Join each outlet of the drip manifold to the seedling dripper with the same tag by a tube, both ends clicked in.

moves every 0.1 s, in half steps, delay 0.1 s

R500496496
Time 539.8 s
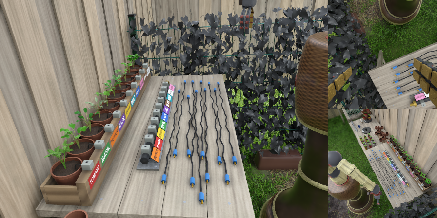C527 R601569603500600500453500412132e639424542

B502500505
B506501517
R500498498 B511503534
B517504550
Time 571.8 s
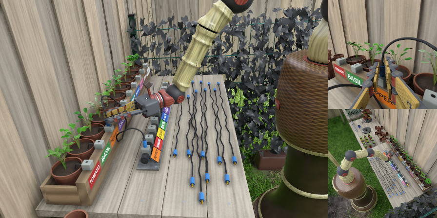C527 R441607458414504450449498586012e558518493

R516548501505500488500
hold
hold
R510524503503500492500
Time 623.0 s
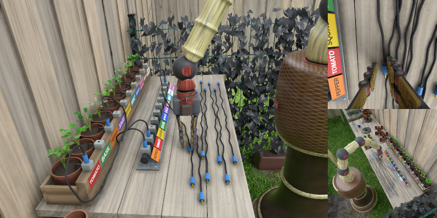C527 R509635453500600493600500495022e570483474

R488500501
R496506502
R502510502
R500512502
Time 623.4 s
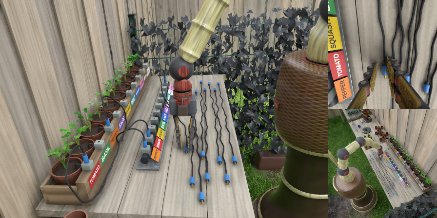C527 R507635453500600493600499491023e569484474

R500510502
hold
hold
hold
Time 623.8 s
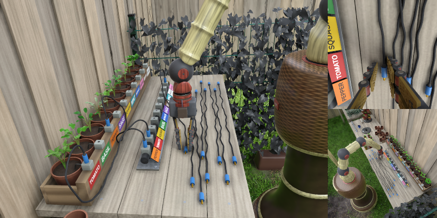C527 R506636453500600493600500491022e569484474

R502500500500500502478
hold
hold
hold
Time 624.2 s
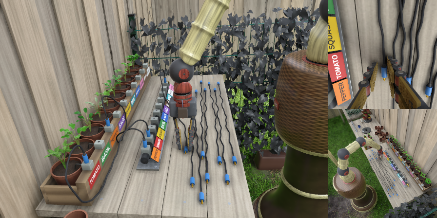C527 R506636453500600494600500491022e569485473

hold
R502498502
hold
hold
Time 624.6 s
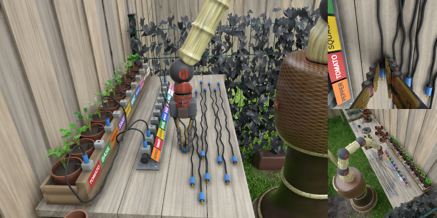C527 R506637453499600493600500491013e569485473

R502498502500500500500
hold
R502496502
R502488502
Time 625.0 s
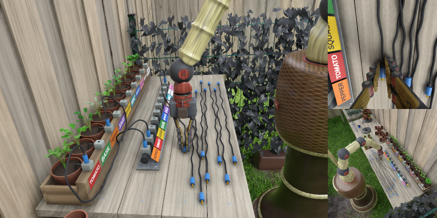C527 R506637453500600493600500491012e569485473

R502474504
R495448512504498500500
R489428521510494499500
R480408535516490499500
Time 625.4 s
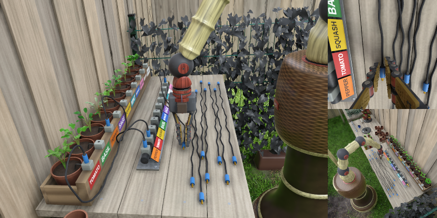C527 R505628455499600496600500493012e572479474

R471396548522488497500
R464386558528486500500
R462386564530484500500
R459384565530484500500
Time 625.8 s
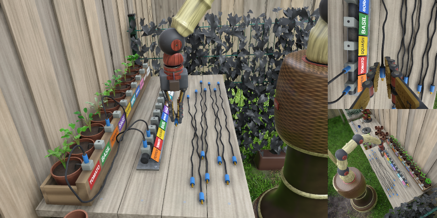C527 R498606466499599513600501503012e576468476

R459384565532484500500
R457384565532482502500
R457384565532482504500
R453390567532484504500
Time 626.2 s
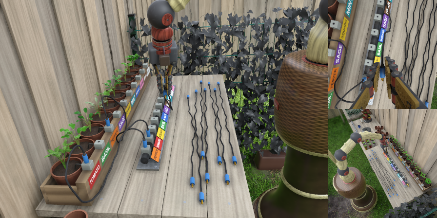C527 R489583479495594534599500515012e579461477

R445398568532484506500
R433410570532484506500
R423420573530482508500
R417432577530482508500
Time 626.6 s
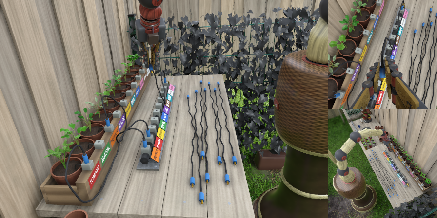C527 R475564493486585551596499527012e577460478

R418440581529484510500
R438460588529484512500
R459480595529482512500
R489506607529482512500
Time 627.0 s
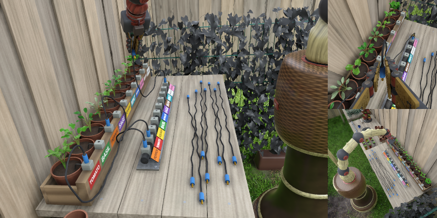C527 R461556511475572565593499537012e574462482

R510526617529482514500
R522542622529482514500
R526546622527482514500
R526548622527484516500
